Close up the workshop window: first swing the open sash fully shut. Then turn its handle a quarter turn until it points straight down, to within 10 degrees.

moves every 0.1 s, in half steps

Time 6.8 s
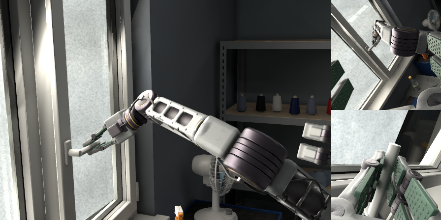C511 R443584559422556528553583483016e547567463 L563542398463507593589531533112e593632311

R462506514496512500500
R476506510496506500500
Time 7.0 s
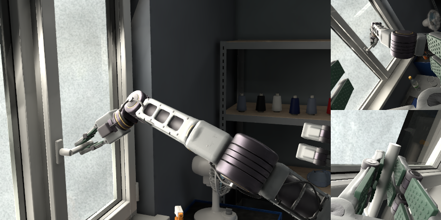C511 R438584560423556531552583480016e544569464 L562542398463507593589531533112e593632311

R486506508496504500500
R493506507496502500500
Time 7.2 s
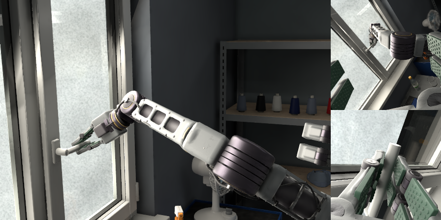C511 R436584561424556533552583479016e543570466 L563542398463507593589531533112e593632311

R494506506496502500500
R493506507496502500500
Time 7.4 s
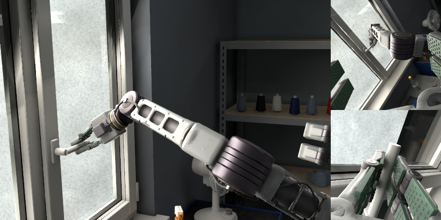C511 R435584561424556533552583479016e542571466 L563542397463507593589531533112e593632311

R493506507496504500500
R493506507
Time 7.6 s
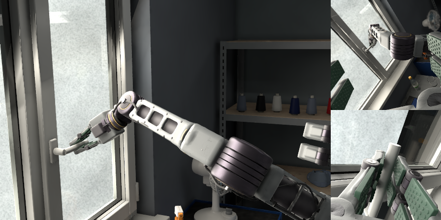C511 R434584561424556534551583479016e542571466 L563542397463507593589531533112e593632311

hold
hold
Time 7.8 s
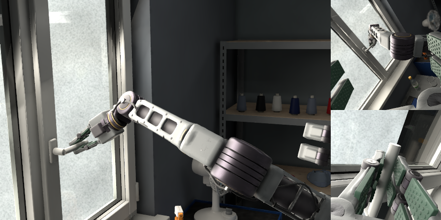C511 R434584561424556534551583479016e541572467 L563542397463507593589531533112e593632311

hold
hold
R494506506
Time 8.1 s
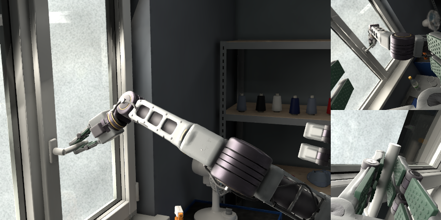C511 R434584561424556534552583479016e541572467 L563542397463507593589531533112e593632311

R491506508496504500500
R486506508
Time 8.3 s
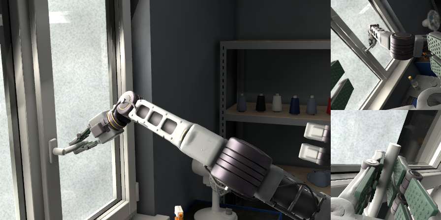C511 R434584561424556534552583478016e541572467 L563542397463506593589531533112e593632311

R499502506500500500500
R499504506497502499500
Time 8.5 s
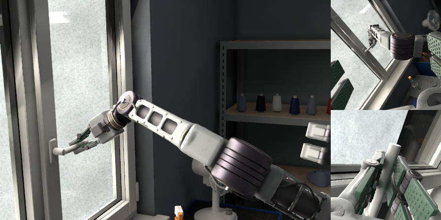C511 R434584561424556534552583478016e541572467 L563542397463506593589531533112e593632311

hold
hold
